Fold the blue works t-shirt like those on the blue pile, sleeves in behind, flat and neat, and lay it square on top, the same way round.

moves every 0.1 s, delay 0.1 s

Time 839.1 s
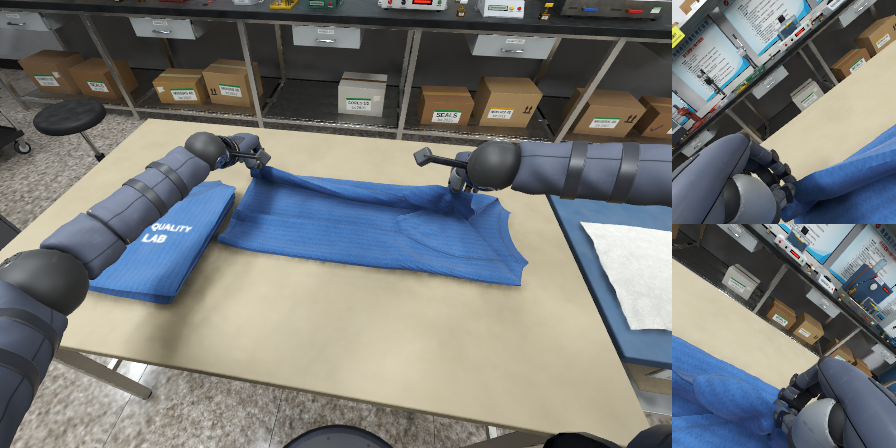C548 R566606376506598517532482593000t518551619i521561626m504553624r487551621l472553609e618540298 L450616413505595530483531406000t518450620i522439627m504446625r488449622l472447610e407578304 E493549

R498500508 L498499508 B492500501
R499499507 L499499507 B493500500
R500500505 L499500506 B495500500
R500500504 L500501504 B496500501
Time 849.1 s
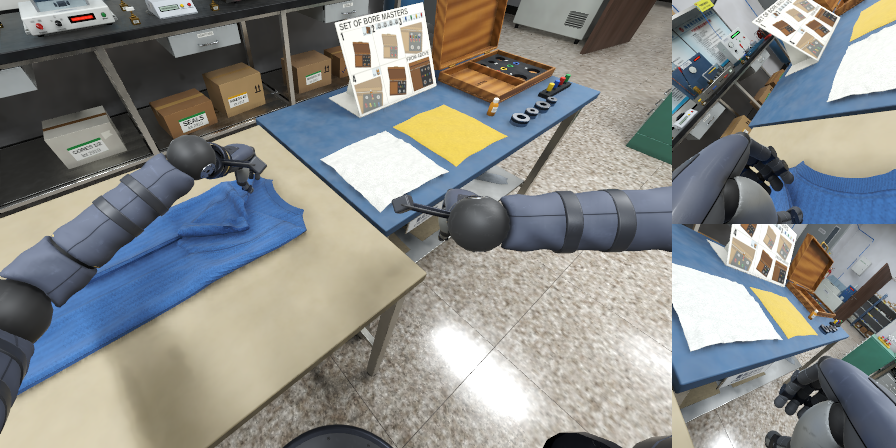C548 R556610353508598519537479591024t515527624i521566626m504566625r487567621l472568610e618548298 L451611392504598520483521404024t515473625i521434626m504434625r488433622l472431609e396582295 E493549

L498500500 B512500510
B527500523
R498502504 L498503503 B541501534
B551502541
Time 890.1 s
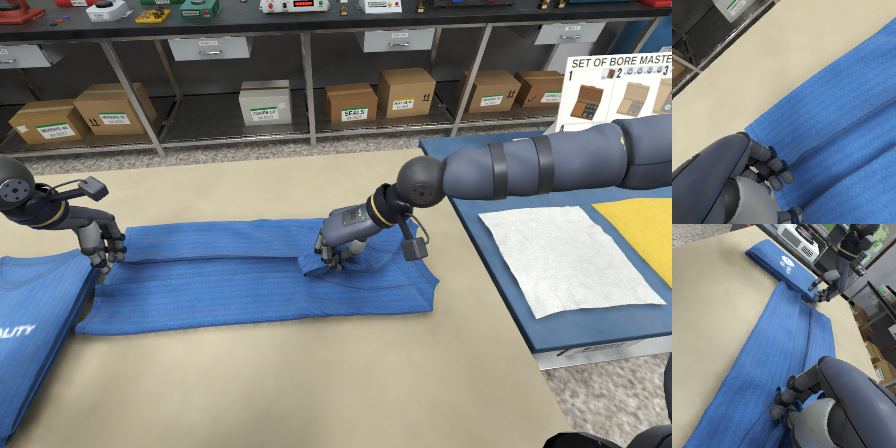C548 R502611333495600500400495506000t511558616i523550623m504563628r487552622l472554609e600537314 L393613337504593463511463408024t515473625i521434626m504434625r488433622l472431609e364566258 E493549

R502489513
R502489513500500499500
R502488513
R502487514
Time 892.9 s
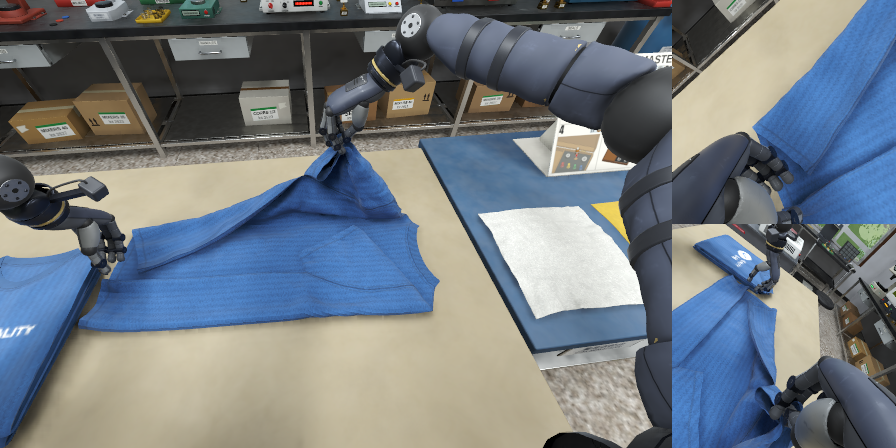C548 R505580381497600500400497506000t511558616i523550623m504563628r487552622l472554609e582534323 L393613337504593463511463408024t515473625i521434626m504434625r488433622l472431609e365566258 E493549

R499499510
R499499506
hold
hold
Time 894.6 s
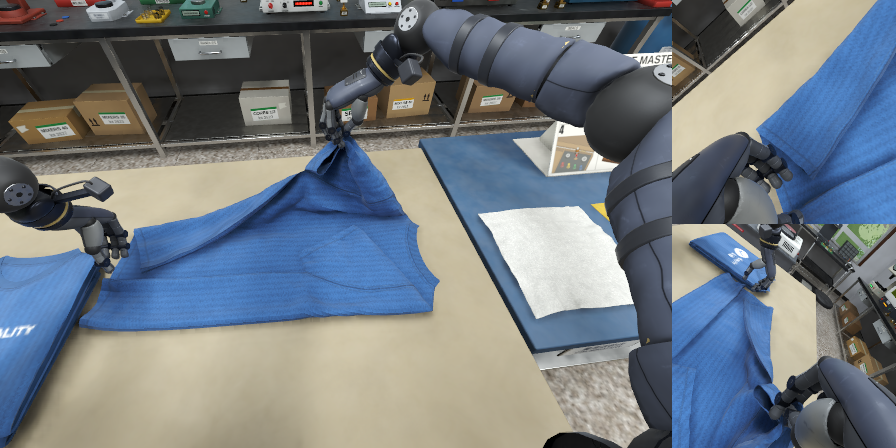C548 R505579385497600500400497506000t511558616i523550623m504563628r487552622l472554609e579534324 L394613339505595468515467407032t514477625i521430626m504430625r488430622l472428609e364566257 E493549

L505502504505495502500
L505502505506495502500
L504502505506494502500
L504503505506494501500
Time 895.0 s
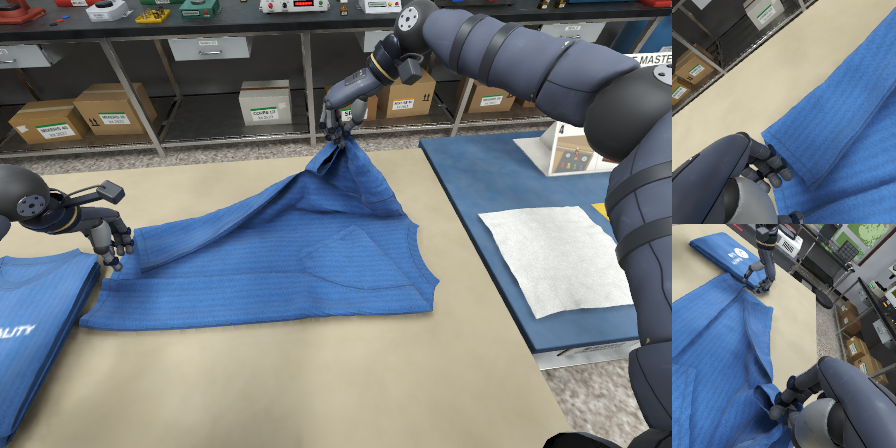C548 R505579385497600500400497506000t511558616i523550623m504563628r487552622l472554609e579534324 L396614341504597476523476406032t514477625i521430626m504429625r488429622l472427609e364567256 E493549

L504504504506495501500
L504503504507495502500
L504503505507494502500
L504504505506494502500
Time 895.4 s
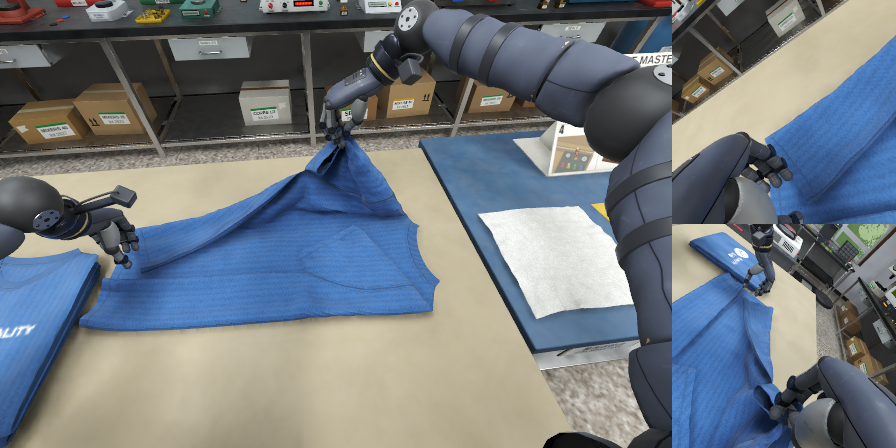C548 R505579385497600500400497506000t511558616i523550623m504563628r487552622l472554609e579534324 L398615343504599486532486406032t514477625i521430626m504429625r488429622l472427609e364568256 E493549

L504505505506494502500
L504506505506494502500
L504508505505494502500
L503509505505494503500
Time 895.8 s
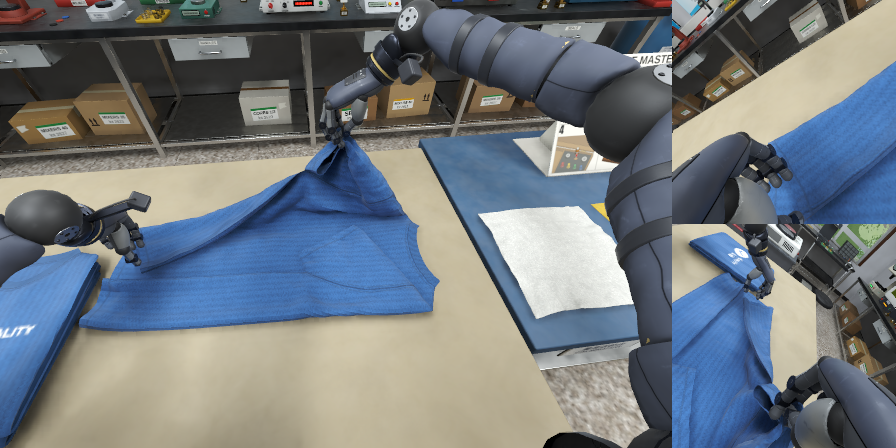C548 R505579385497600500400497506000t511558616i523550623m504563628r487552622l472554609e579534324 L399618346502600496541495409032t514477625i521430626m504429625r488429622l472427609e365571256 E493549

L502509504504495502500
L501510501503497501500
L500510500
L500510500
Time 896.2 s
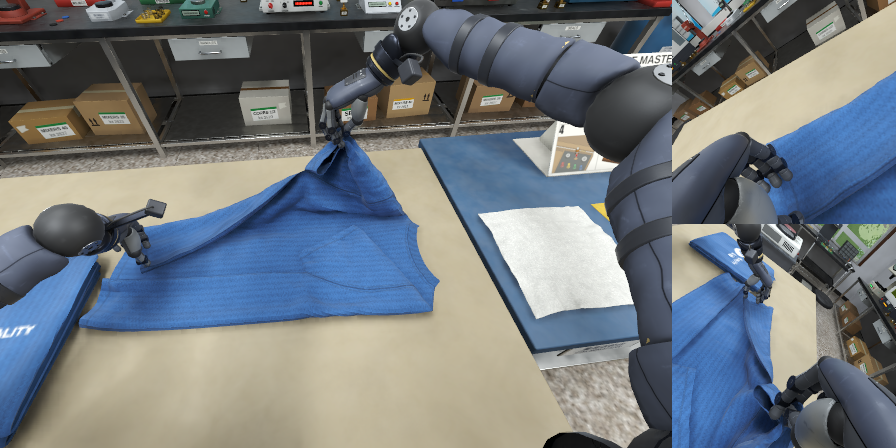C548 R505579385497600500400497506000t511558616i523550623m504563628r487552622l472554609e579534324 L400622348499600502547502412032t514477625i521430626m504429625r488429622l472427609e367574257 E493549

L500510500
L500509499
hold
L500501500
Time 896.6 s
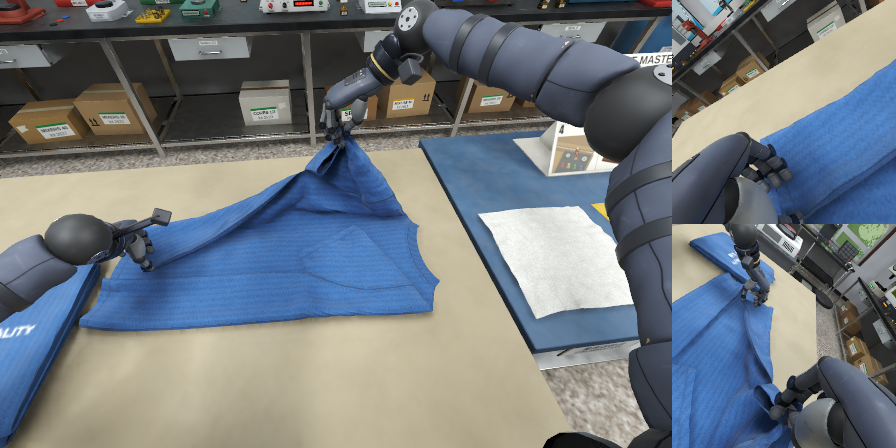C548 R505579385497600500400497506000t511558616i523550623m504563628r487552622l472554609e579534324 L400626348499600502547502412032t514477625i521430626m504429625r488429622l472427609e367575257 E493549

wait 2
Lt501498500i500501500r500503500l500503500
L500500501t501490498i500505499m500502499r500506500l500506500
L499500502t502478494i500511497m500506498
Lt503467487i500518494m500509497l500504500
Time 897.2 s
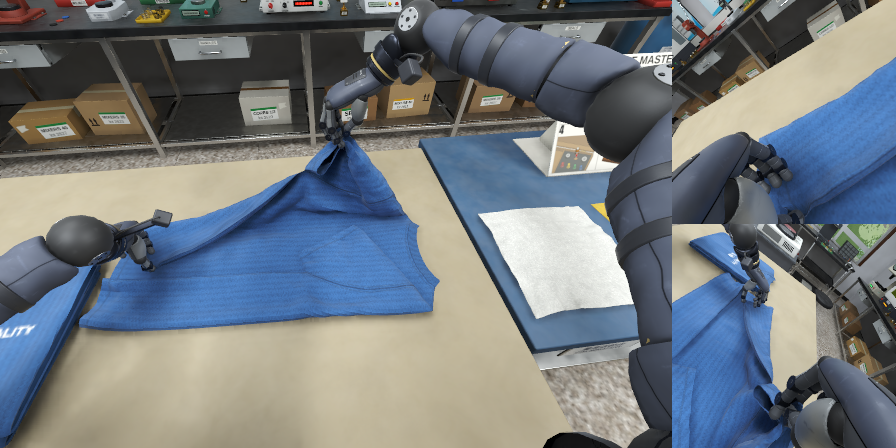C548 R505579385497600500400497506000t511558616i523550623m504563628r487552622l472554609e579534324 L400627348499600502547502412029t515475624i521431625m504430625r488432622l472430609e367576257 E493549

L500499501t504465483i499519493m500511497r500502500l500502500
L500499501501499501500t503476487i499514494m501509497r500503500l500503500
L499500501t504479489i499516494m501507498r500503500l500503500
L499500501t504480489i500517494m501507498r500504500l500504500
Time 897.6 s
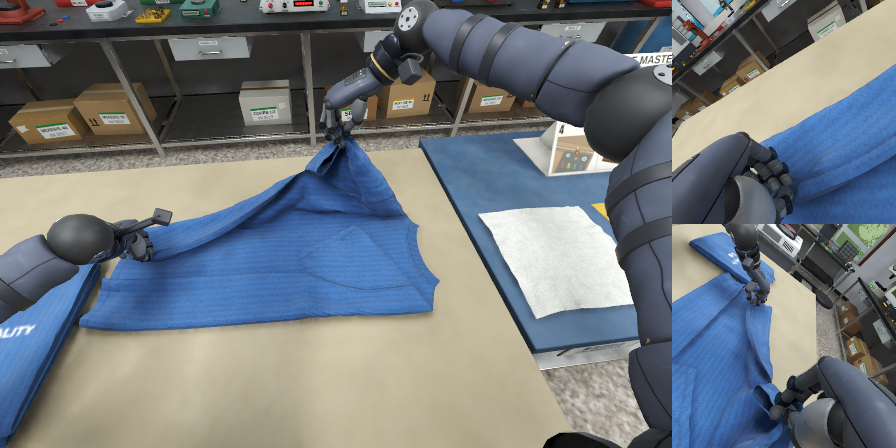C548 R505579385497600500400497506000t511558616i523550623m504563628r487552622l472554609e579534324 L399626349499600503548503412000t515453618i520440623m504438623r488436622l472434609e367576257 E493549

L499500501t504479489i500519494m500508498r500503500
L500500501501500500500t504478488i499520493m500509498r500504500l500503500
L500500501i498520492m500510497l500503500
L499500501501500501500t505479488i497520491m500511496r500504500l500504500
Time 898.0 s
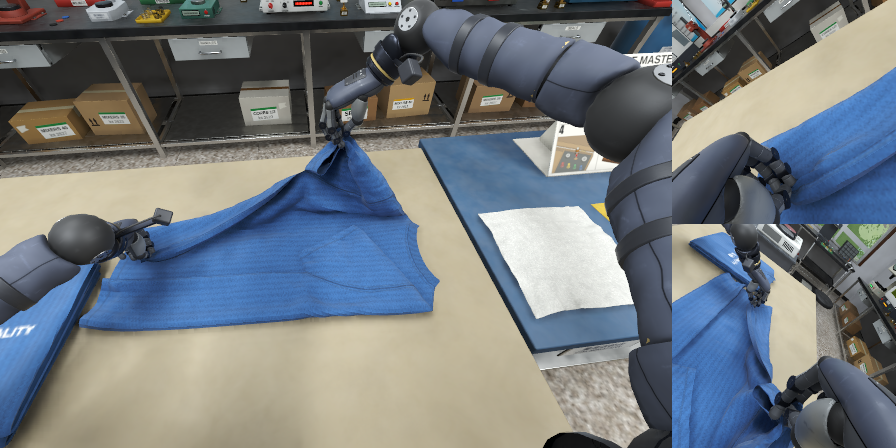C548 R505579385497600500400497506000t511558616i523550623m504563628r487552622l472554609e579534324 L399627349498600504548504412000t514449617i523441624m504439624r488440622l472438609e367576257 E493549

L499500502i497520491
L500500501501500501500m500512496r500503500l501503500
L499500501t505480488i495519492m501512495
L499500501501500500500t505480488i492514494m501513495r500502500l500502500
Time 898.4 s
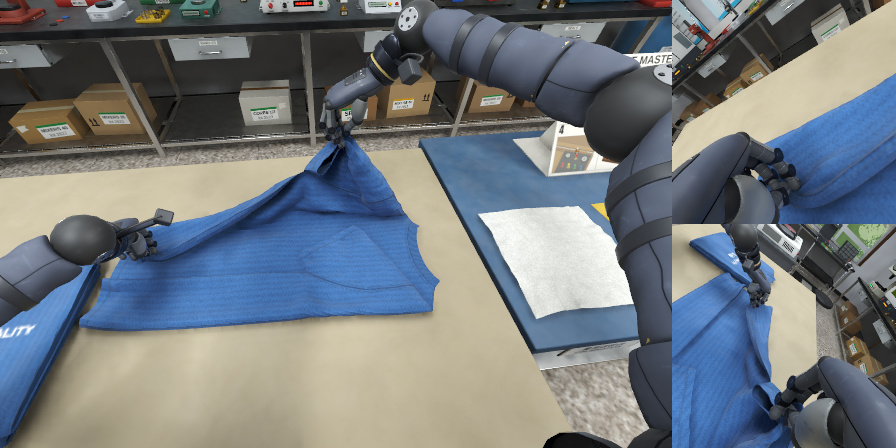C548 R505579385497600500400497506000t511558616i523550623m504563628r487552622l472554609e579534324 L399626350497600505548506412000t514446617i528447623m503439625r488444622l472442609e368576258 E493549

Lm501514494r500502500l500502500
Li494511495m501515494r500502500l500502500
Li496513493r500502500l500502500
Lt505486491i497512494m502513494r500502500l500502500
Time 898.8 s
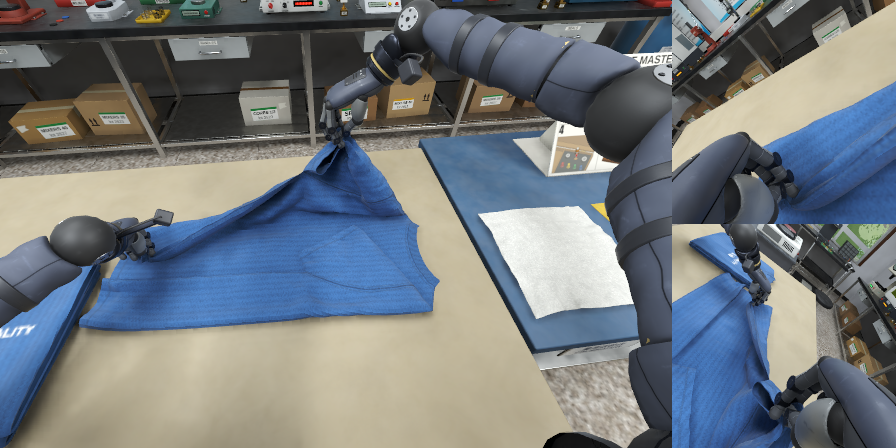C548 R505579385497600500400497506000t511558616i523550623m504563628r487552622l472554609e579534324 L399626350497600506548507413000t515440614i523452622m503441625r488447622l472445609e368576257 E493549

Lt504486491i496511495
hold
Li498513494l500501500
Lt506486491i499514493m502513494r500501500
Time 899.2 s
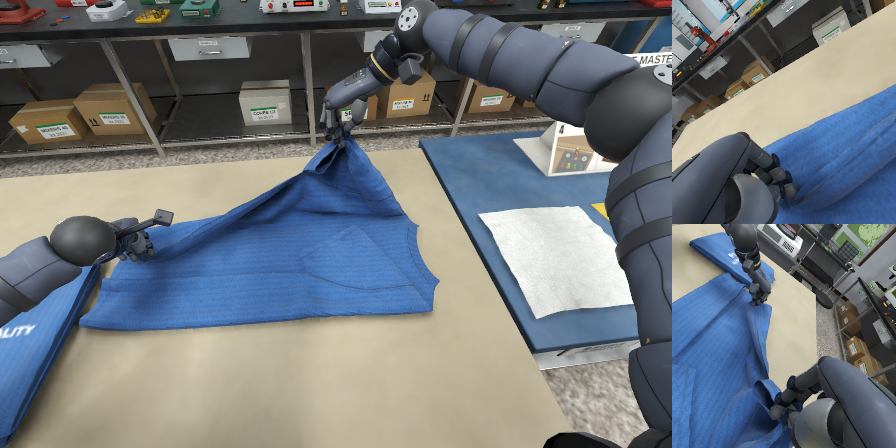C548 R505579385497600500400497506000t511558616i523550623m504563628r487552622l472554609e579534324 L399626350497600506548507413000t514439614i521452622m503443625r488449622l472447609e368576257 E493549

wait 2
Lt506485490
hold
Li499514493
hold
L500499500
L499496502500501500500
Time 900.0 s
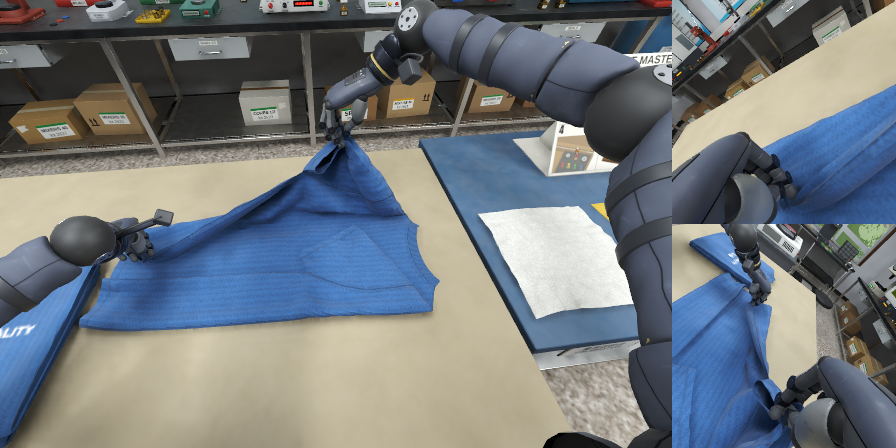C548 R505579385497600500400497506000t511558616i523550623m504563628r487552622l472554609e579534324 L399626350497600506548507413000t513439615i521452622m502443626r488450622l472447609e368576257 E493549

L498494503499501500500l500501500
L497492504499501500500
L498491505499502499500
L498491504
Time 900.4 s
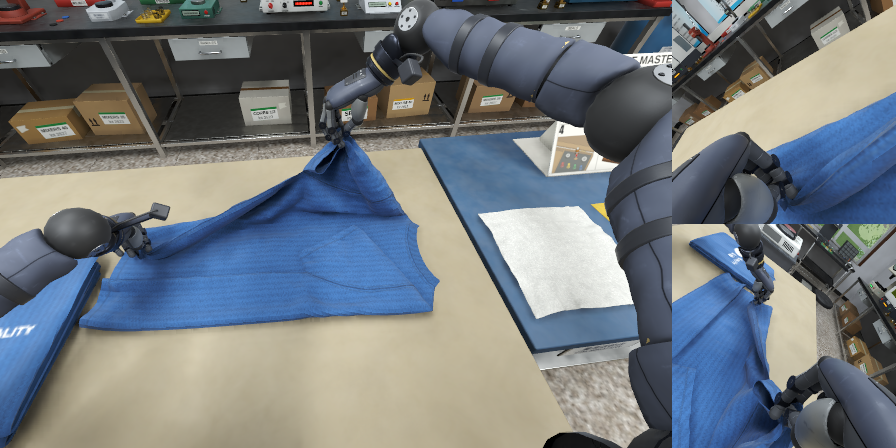C548 R505579385497600500400497506000t511558616i523550623m504563628r487552622l472554609e579534324 L398624352497600505547506412000t513439615i521452622m502443626r488450622l472448609e367576258 E493549

L497491504499501500500
L497492504499501500500
L499495503
L500498501
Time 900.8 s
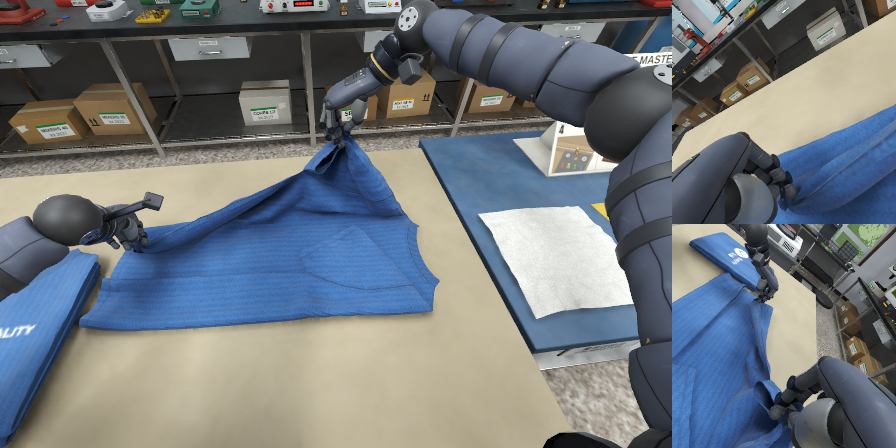C548 R505579385497600500400497506000t511558616i523550623m504563628r487552622l472554609e579534324 L397620354498600503545504411000t513439615i521452622m502443626r488450622l472448609e367575259 E493549

hold
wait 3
R500500501 L498498502500501500500
R500500503 L497495503
R500500503500501500500 L496493504500502500500
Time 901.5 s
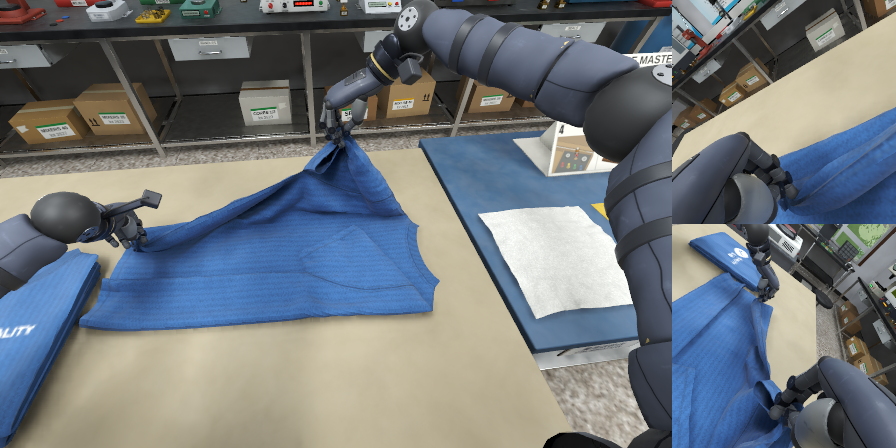C548 R505579385497600500400497506000t511558616i523550623m504563628r487552622l472554609e579534324 L396619354498600504544504410000t513439615i521452622m502443626r488450622l472448609e367574260 E493549

R500500503 L495494504
R500500504501501500500 L494493505500502500500
R500500504500501500500 L494493505500502500500
R500500505500502500500 L494492506500502500500
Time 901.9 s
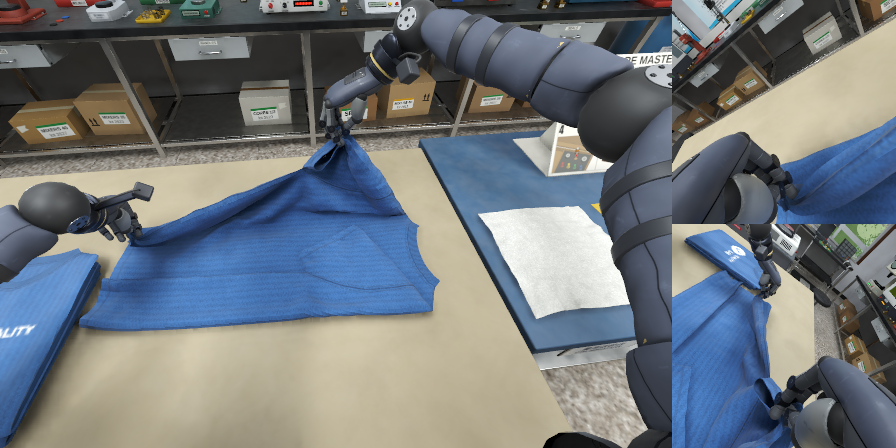C548 R505579387497600500400497507000t511558616i523550623m504563628r487552622l472554609e577535325 L394616356498600503542504409000t513439615i521452622m502443626r488450622l472448609e367573260 E493549

R500500505 L494492507500502500500e499494503
R500501505500501500500 L494492507500502500500
R500501504500501500500 L493492507500503500500
R500501505501502500500 L493492508500503500500
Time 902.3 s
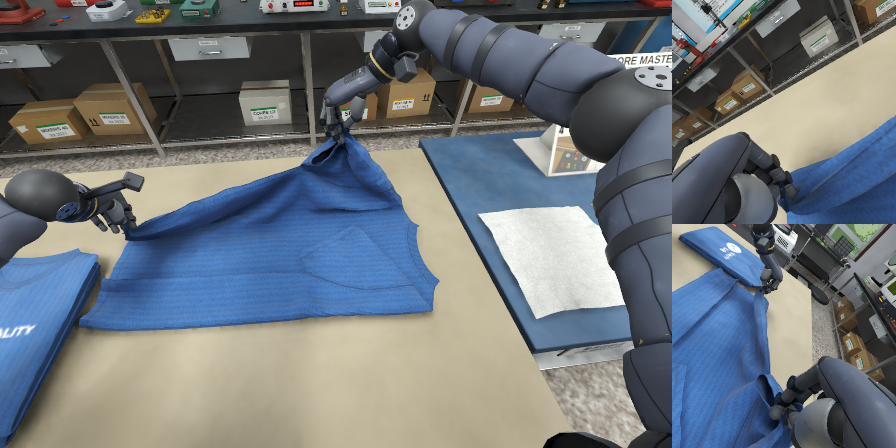C548 R505580389497600500400497509000t511558616i523550623m504563628r487552622l472554609e576535325 L391613359498600503539504408000t513439615i521452622m502443626r488450622l472448609e367571262 E493549

R501501505 L492492508500502500500
R501502505500502500500 L492492508500502500500
R500502506 L492493509500503500500
R500502506500502500500 L492493510500503500500
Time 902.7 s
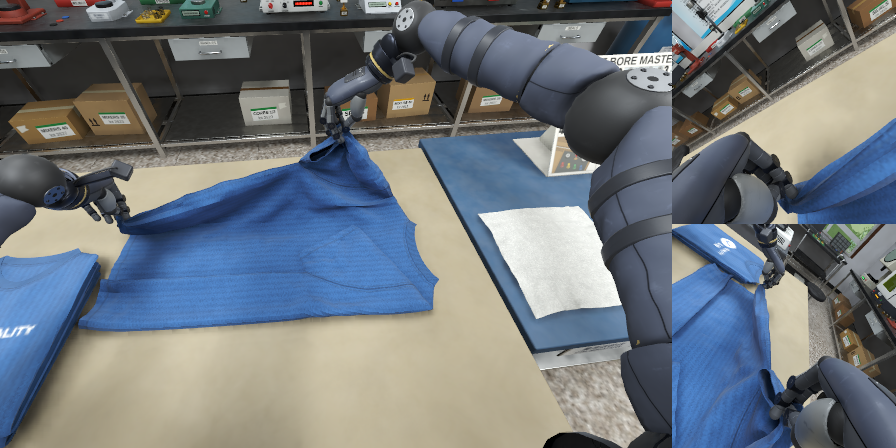C548 R505581391497600500401497512000t511558616i523550623m504563628r487553622l472554609e575536326 L388610363499600503535503406000t513439615i521452622m502443626r488450622l472448609e367570263 E493549

R500503505 L491493509500503500500
R500503504500502500500 L491493509500504500500
R500503504 L491492510501504500500
R500503504500502500500 L491493511501504500500
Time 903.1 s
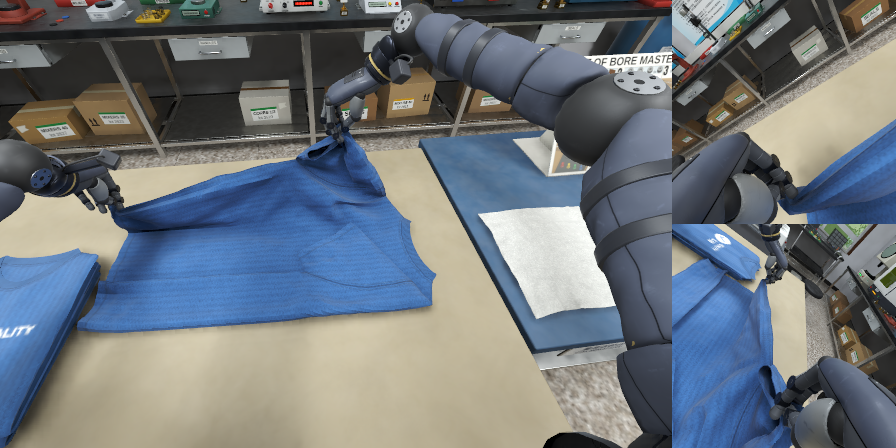C548 R505582393497600500401497514000t511558616i523550623m504563628r487553622l472554609e573537326 L384607368499600503530503405000t513439615i521452622m502443626r488450622l472448609e368570266 E493549

R500503504 L490494511500504500500
R500504504 L491494511500504500500
R499504504501501500500 L492495510500504500500
R499504503500502500500 L493496509500504500500
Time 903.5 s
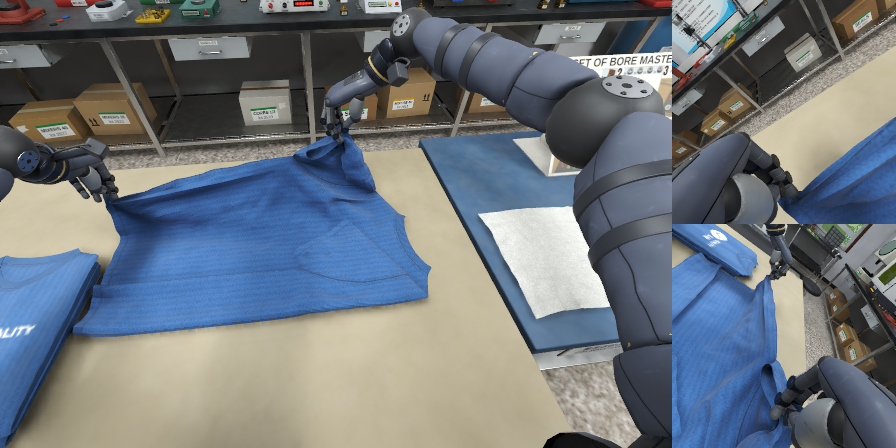C548 R505584395497600500401497516000t511558616i523550623m504563628r487553623l472554609e571538327 L381604373500600503524503403000t513439615i521452622m502443626r488450622l472448609e370569269 E493549

R500504502500502500500 L494498509500503500500
R501504503 L496501509500502500500
R501504503500501500500 L497502509501502501500
R500504503500501500500 L497505508
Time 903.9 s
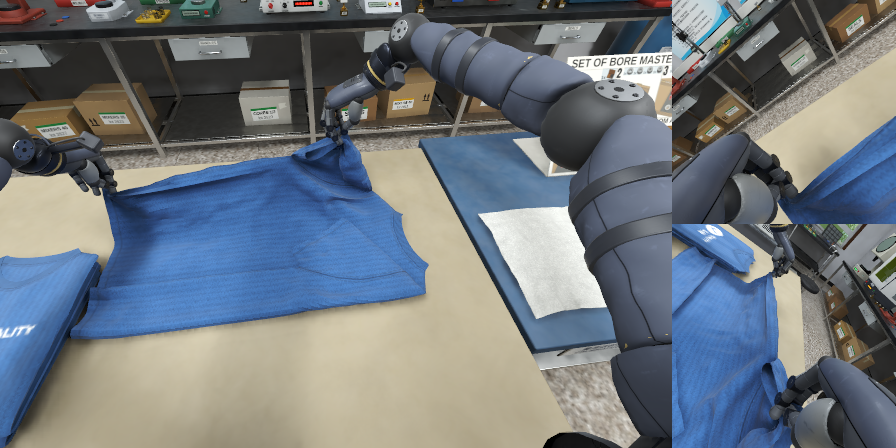C548 R505586396497600500402496518000t511558616i523550623m504563628r487554623l472554609e570539327 L378604377500600503520503402000t513439615i521452622m502443626r488450622l472448609e371569273 E493549

R500503502 L497507507500501500500
R500503502500501500500 L497508506
R500503502 L498508506500501500500
R500503501500501500500 L499508505
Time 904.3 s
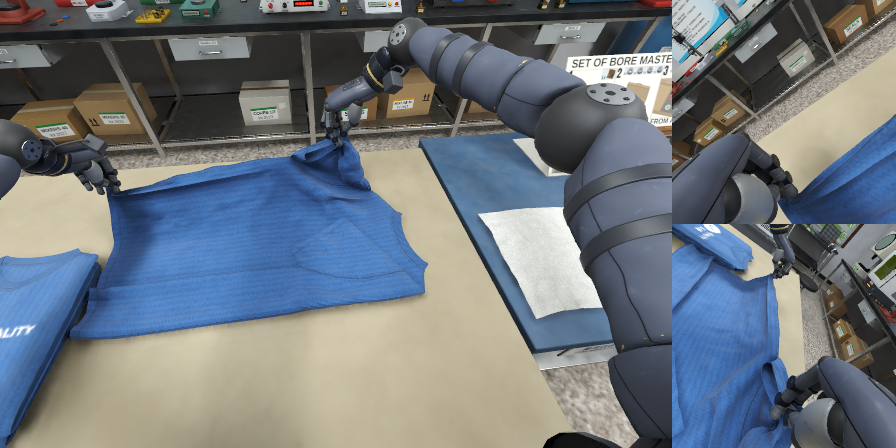C548 R505587397496600500402496519000t511558616i523550623m504563628r487554623l472554609e569540327 L377607380500600503518503402000t513439615i521452622m502443626r488450622l472448609e373570275 E493549

R500503501 L499507504500501500500
R500502500501501500500 L499504502
R500500500e502495499
hold
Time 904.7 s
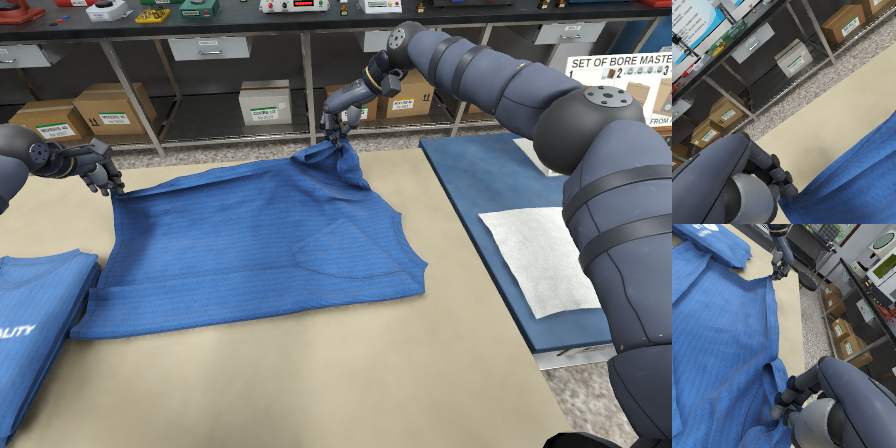C548 R504589398496600501402496520000t511558616i523550623m504563628r487554623l472554609e569541327 L377609382500600503517503401000t513439615i521452622m502443626r488450622l472448609e374571277 E493549

hold
hold
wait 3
R502498496 L501499498
R503498493 L501499497
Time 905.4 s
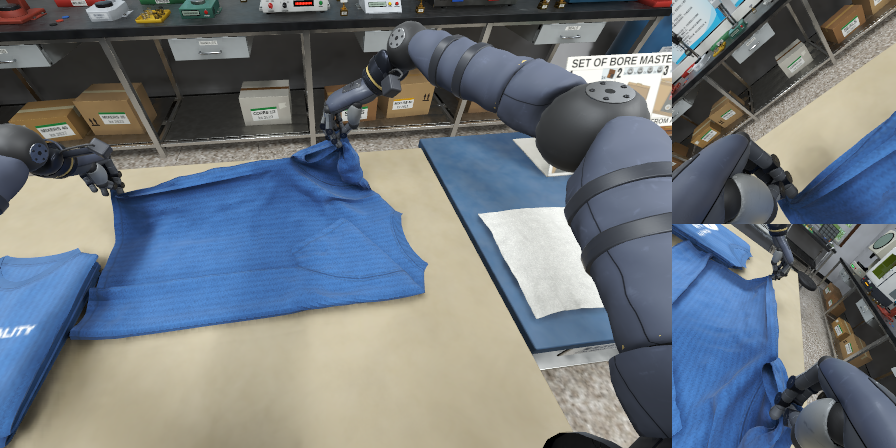C548 R504588398496600501402496520000t511558616i523550623m504563628r487554623l472554609e569539327 L377609382500600503517503401000t513439615i521452622m502443626r488450622l472448609e374571277 E493549

R504497492 L502499496501501500500
R504497491 L503499495
R504498490 L502499494
R504498490 L502500494
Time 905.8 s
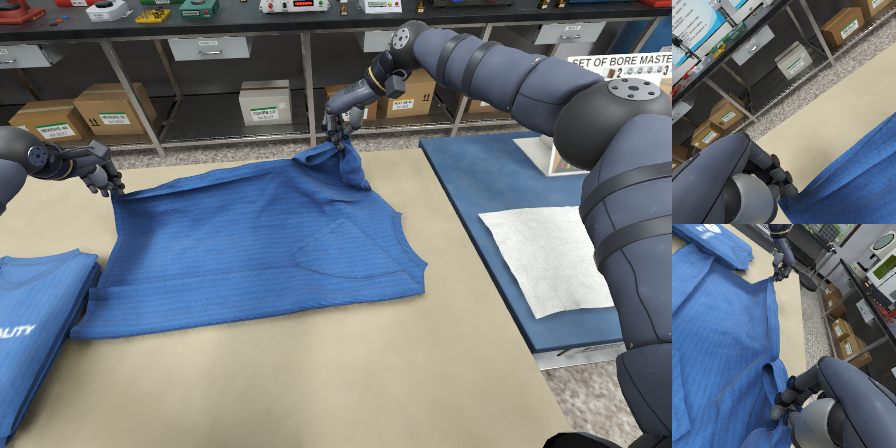C548 R505587394496600501402496520000t511558616i523550623m504563628r487554623l472554609e574538326 L378609380500600504516504401000t513439615i521452622m502443626r488450622l472448609e373571275 E493549

R504498489 L503500494
R503499488 L503499494
R503501487 L502499493501501500500
R502502486499499500500 L503500493
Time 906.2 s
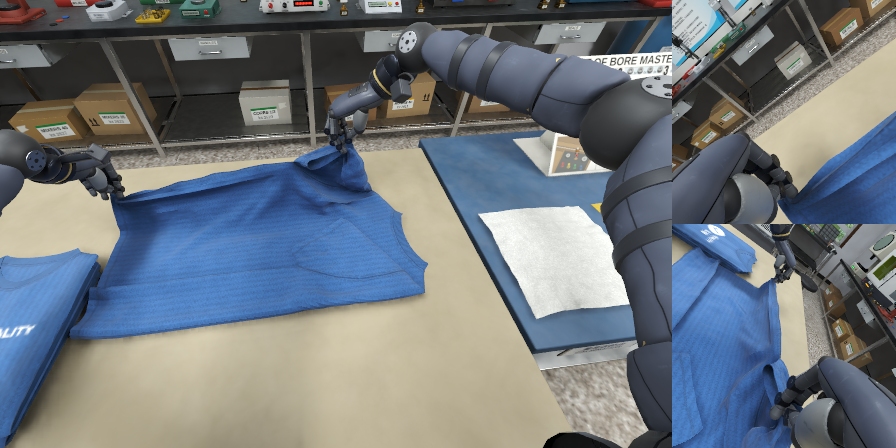C548 R507587389496600501402496520000t511558616i523550623m504563628r487554623l472554609e580537324 L379609378500600504516504401000t513439615i521452622m502443626r488450622l472448609e372571273 E493549

R502503486 L503500493
R502505486500499500500 L502500493
R502507486e511496495 L502500492501501501500
R502508486e510498496 L502501492
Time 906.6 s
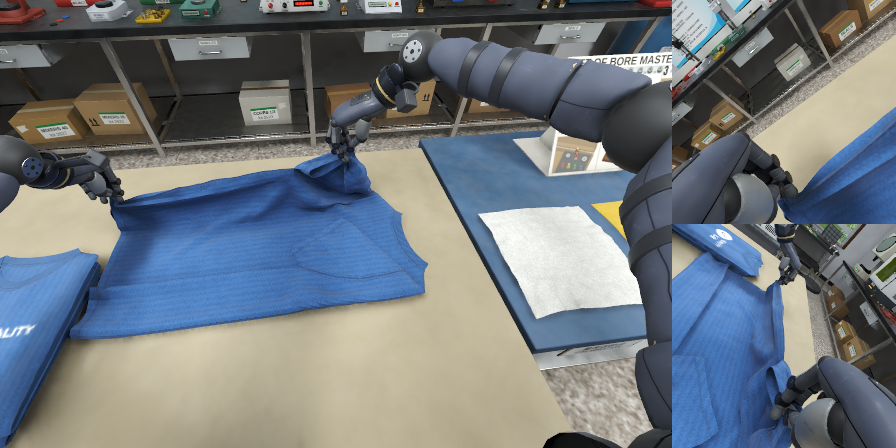C548 R507588383496600501402496518000t511558616i523550623m504563628r487554623l472554609e585537322 L380609374500600505515505401000t513439615i521452622m502443626r488450622l472448609e370571269 E493549

R501508485500499500500e510501496 L502502492501501500500
R501509486 L502503492502501500500
R501508486500499500500 L502503492502501500500
R502508486 L501504492501501500500
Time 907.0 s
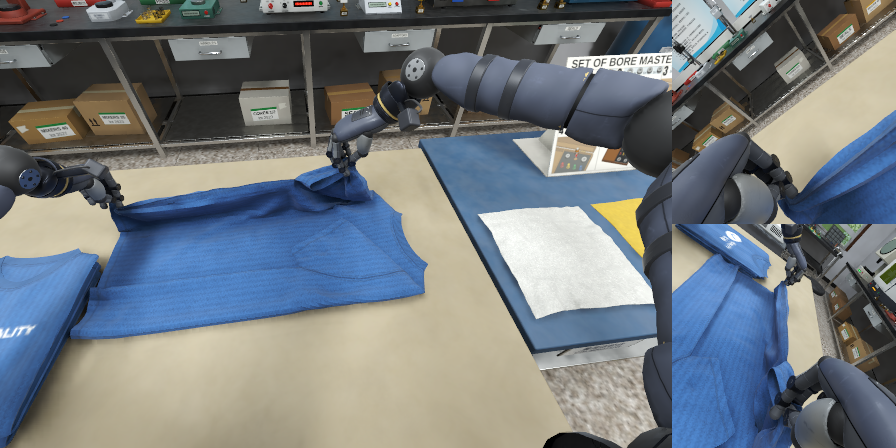C548 R508592377496600501402496517000t511558616i523550623m504563628r487554623l472554609e590537320 L381610371499600507514508401000t513439615i521452622m502443626r488450622l472448609e368571265 E493549

R502508487500499500500 L502504492501502500500
R501509488 L502504492501501500500
R501510488 L501504493502501500500
R501509488 L501504493502501500500
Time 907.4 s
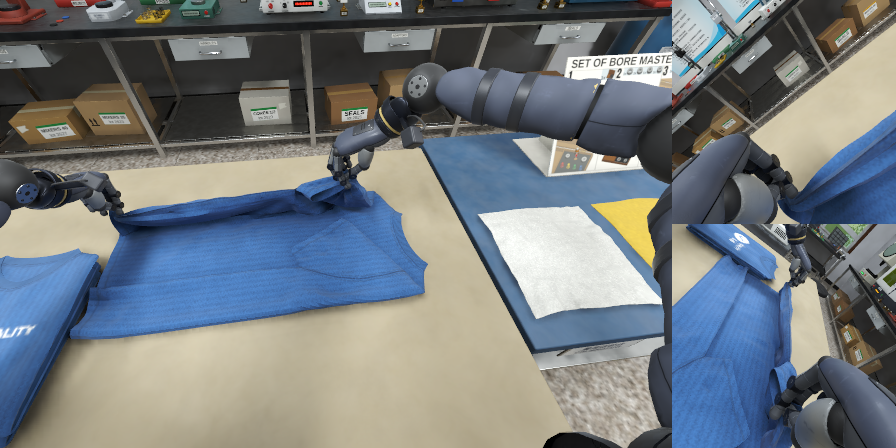C548 R508596371496600501401496516000t511558616i523550623m504563628r487554623l472554609e593538319 L382612368499600509512509401000t513439615i521452622m502443626r488450622l472448609e367571261 E493549

R501509488500499500500 L500504493502500500500
R501509489e504501498 L501504494502500500500
R501509490e503498498 L501505494502500500500
R501509491499499500500 L501504494
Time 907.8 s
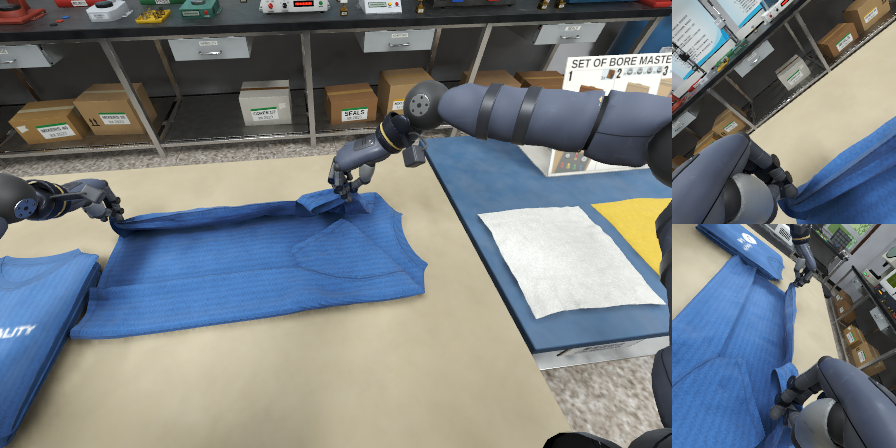C548 R509600366496600501401496515000t511558616i523550623m504563628r487553623l472554609e596539317 L382614365499599512512512401000t513439615i521452622m502443626r488450622l472448609e365570257 E493549

R500509491 L501504494501500500500
R501509491 L501503495502500500500
R501508492 L500504496502500501500e497494494
R501507493 L500504496e498496495
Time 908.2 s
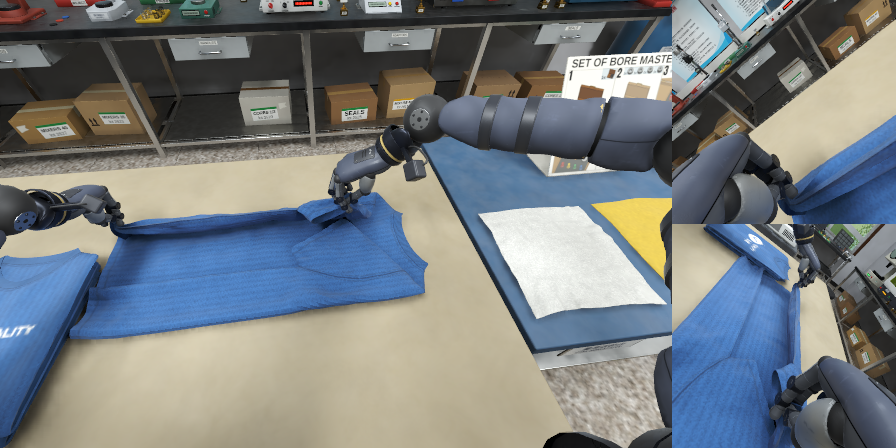C548 R509604362496600500401497514000t511558616i523550623m504563628r487553623l472554609e597539316 L382615363499599515511515402000t513439615i521452622m502443626r488450622l472448609e364570254 E493549

R500506494500499500500 L500503496501500500500
R500506496 L500503497
R500503498 L500501498501500500500
R500501499
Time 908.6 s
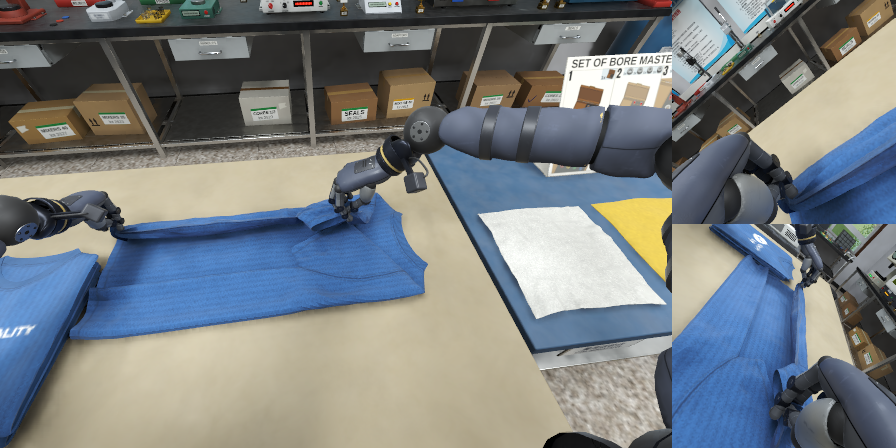C548 R509607360496600500401496513000t511558616i523550623m504563628r487553623l472554609e598540316 L382617361498599517512517402000t513439615i521452622m502443626r488450622l472448609e364569252 E493549

hold
hold
hold
hold
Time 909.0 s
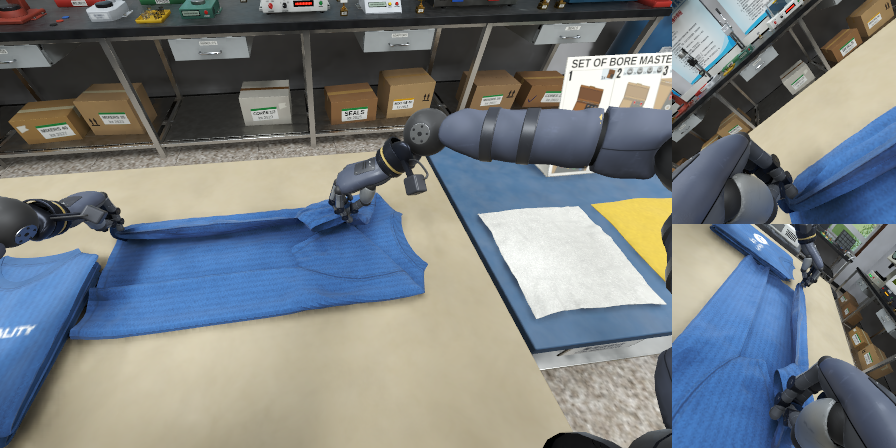C548 R509608359496600500401496513000t511558616i523550623m504563628r487553623l472554609e598541316 L382617361498598517512517402000t513439615i521452622m502443626r488450622l472448609e363569251 E493549

hold
R500501497 L500501499
R500504495 L500502498
R500506494501499500500 L500502497
R499506493 L500502497
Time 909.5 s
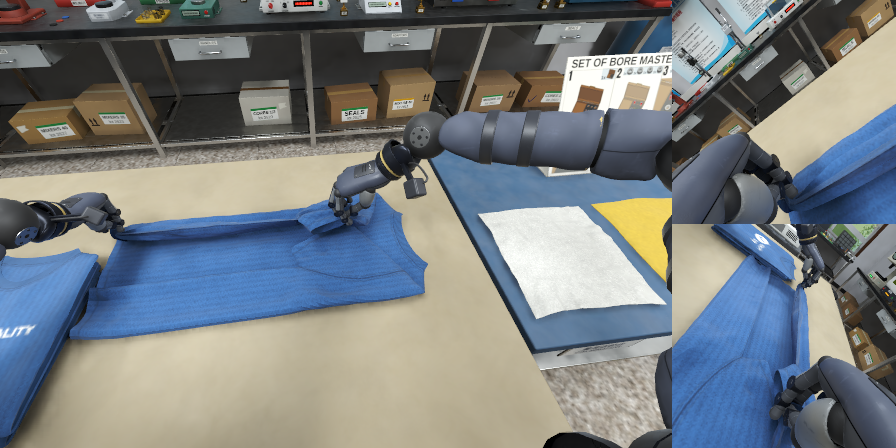C548 R509609358496600500401496512000t511558616i523550623m504563628r487553623l472554609e598541316 L382617360498598517512517402000t513439615i521452622m502443626r488450622l472448609e363569251 E493549

R499507492 L500503497
R499508491 L500503496
R499508490500499500500 L500503496
R498508489 L500504496
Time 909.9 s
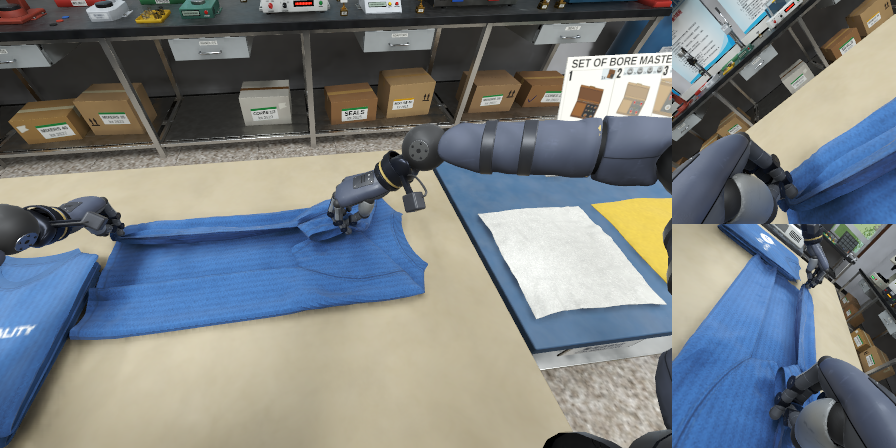C548 R508612354496600501401496512000t511558616i523550623m504563628r487553622l472554609e599542315 L382619359498598517512517402000t513439615i521452622m502443626r488450622l472448609e363568250 E493549

R499508490500499500500 L499504496
R499508489 L499504496
R498508489500499500500 L500504496
R498508489i497485493e498499501 L500504496499500500500
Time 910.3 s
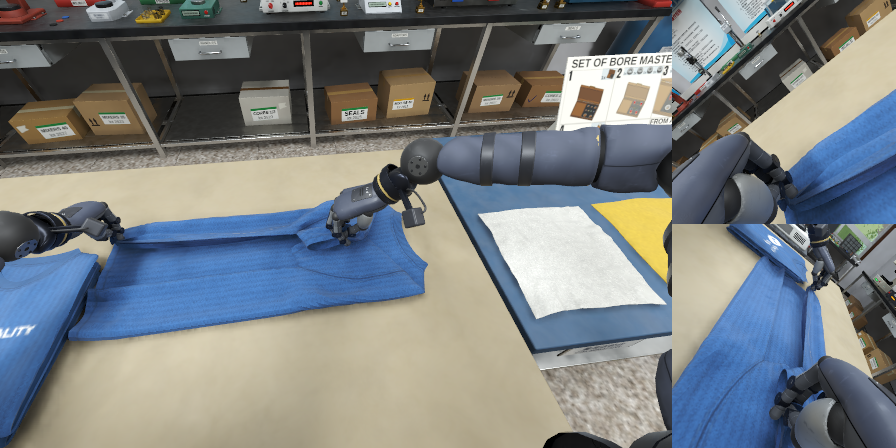C548 R507616350496600501401496510000t511558616i523550623m504563628r487553622l472554609e600543315 L382621357498598517512517402000t513439615i521452622m502443626r488450622l472448609e363568249 E493549

R498508489500499500500e498499501 L500504496
R499508490500498500500e498501501 L500504496499501500500
R499508490t510519488i498484492m501482491 L500504496
R499507490t510519488 L500504497499500500500
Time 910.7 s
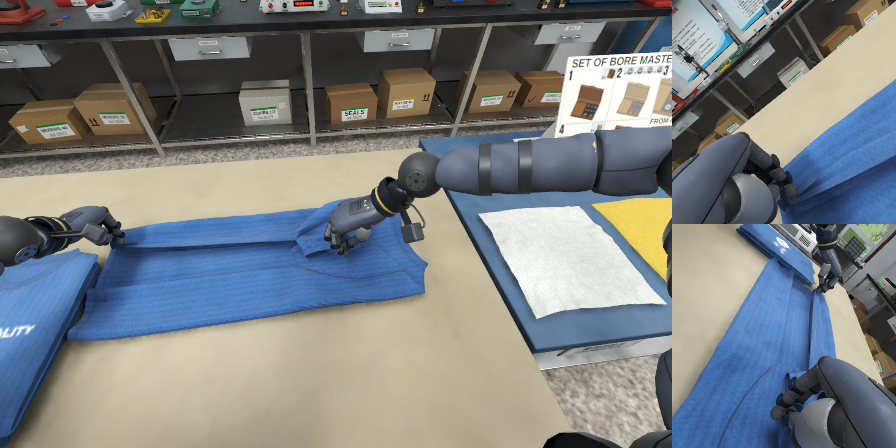C548 R506619345497600500400497508000t510558616i521551623m504563628r487552622l472554609e599542315 L382622356498599516511516402000t513439615i521452622m502443626r488450622l472448609e363567248 E493549

R499506491500499500500 L500504497
R499505492 L500503497499500500500
R499505493 L500502498499500500500
R499504494500499500500 L500502499
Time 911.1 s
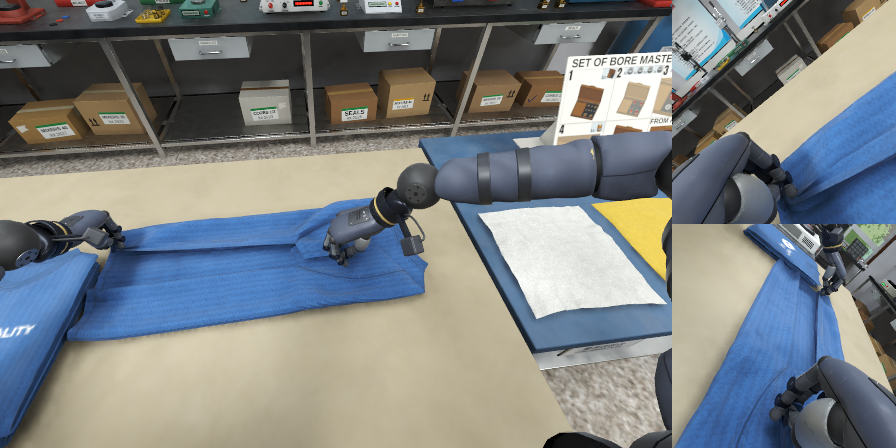C548 R506622341496600500400496507000t510558616i522549623m503563628r487552622l472554609e599543315 L382624354498599514511515402000t513439615i521452622m502443626r488450622l472448609e362567247 E493549

R499502496
hold
R500500500
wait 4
L500500499
hold
hold
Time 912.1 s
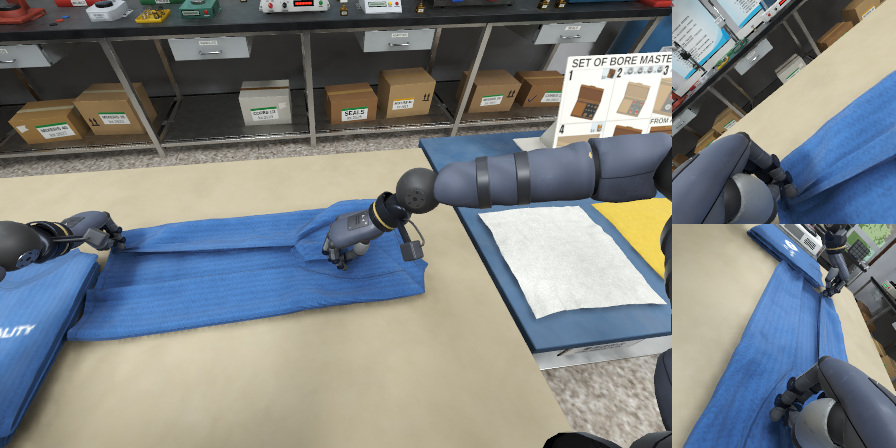C548 R505623340496600500400496506000t510558616i522549623m503563628r487552622l472554609e599543316 L382624354498599514511514402000t513439615i521452622m502443626r488450622l472448609e362568247 E493549

R503500500500499500500
R505500499500497500500
R507501498500495500500
R508501498500494500500
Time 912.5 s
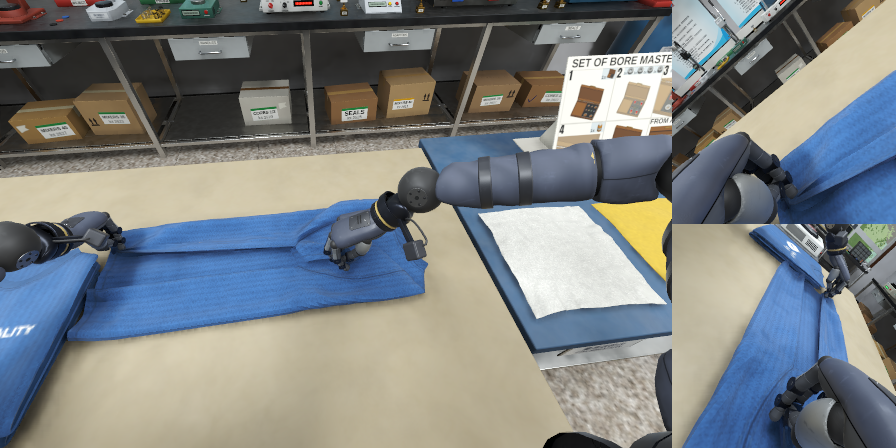C548 R506623340496600500400496504000t510558616i522549623m503563628r487552622l472554609e600544315 L382624354498599514511514402000t513439615i521452622m502443626r488450622l472448609e362567247 E493549

R507500499499495500500
R505500499499496500500i497487493
R503500499t508510495i498492496m501484493r500500499l500501500 L500500499499500499500t505494496i499509495m502510495r500499500l500498500
Rt506491504i498502500m501491496r500505499l500505500 L500499498498500499500t503512506i500498501m502503498r500494500l500494500
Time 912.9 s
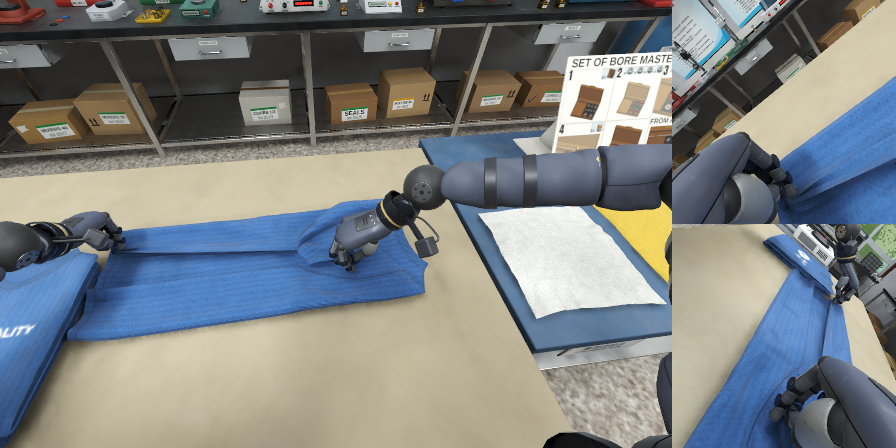C548 R509623339496600499400496496000t510558616i522548623m503564628r487552622l472554609e602547313 L382624354498599514511514402000t513439615i521452622m502443626r488450622l472448609e362567247 E493549

R501500499500499500500t505477508i499514504m501495497r500507499l500506500 L501499498498500500500t502525510i500490503m502498500r500492500l500491500
Rt503473509i501515505m501496497r501507500l500506500 L501499498498500500500t502528510i500488503r500492500
R500500499500499500500t505468509i501516505m501498497r501507500l500507500 L501500498498500500500t502536510i500485502m502495499r500493500l500493500
Rt507469507i500514504r500503500l500505500 L501500497498500500500t503539511i500485503m502497499r500497500l500497500
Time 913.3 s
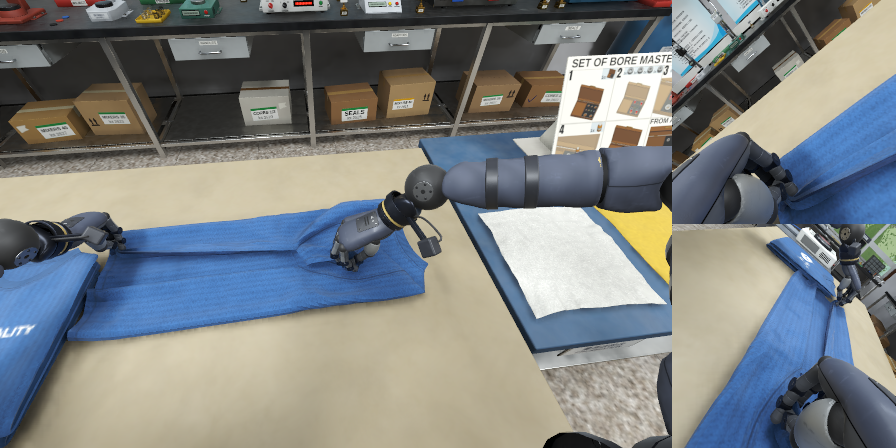C548 R510623339496600499400496494000t511551618i521548621m504562627r487559621l472559609e603547313 L382624353499599511511511401000t514441615i521450623m503442626r488442622l472441609e362567247 E493549

R500500499500499500500t503484502i500509501m500503498r500504500l500506500 L502500497498500500500t505548510i500478504m502493498r500495500l500494500
R500500499t499499499i499506500m500504499 L501499497498500500500t503521503i500492501m501497499
R500500499500499500500i500507500m499506499r500504500l500504500 L501499498t499500499i500498500m500496500r500494500l500494500
R500499499i500506500m499505500r500503500 L501499498498500499500t498490499m499498501
